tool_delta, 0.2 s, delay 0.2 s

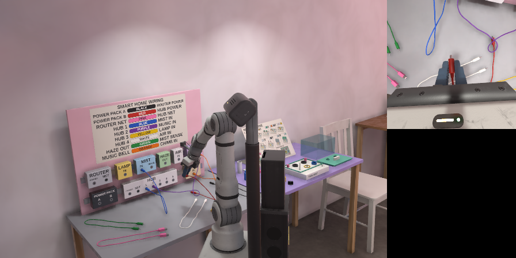R -87 720 1854, -38 88 28, 58 0 81, 12. Base. Camera 1691, -1 25 97, 100 6 0

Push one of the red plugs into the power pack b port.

R510384479496486509489 B500500500
